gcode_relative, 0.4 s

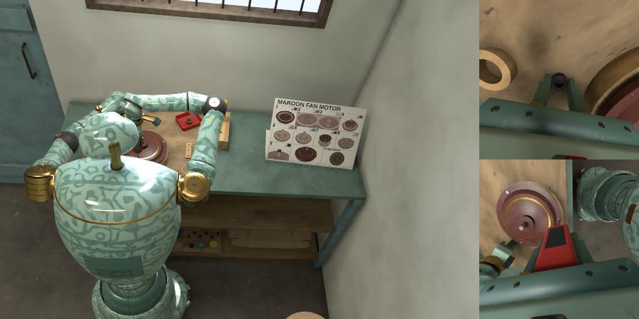R 377 -7 244, 1 1 -100, -99 -14 -1, 42. L 599 104 31, 0 0 -100, -72 -70 0, 29. Base. Camera -699 -246 1547, 61 -10 -79, -2 -99 11

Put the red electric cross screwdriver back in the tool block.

T1 G91 G1 X32.1 Y-47.2 Z18.5 A-0.1 B0.2 C-15.4 S31.9
T2 G91 G1 X-10.7 Y-9.4 Z63.5 A0.0 B0.0 C0.0 S0.0
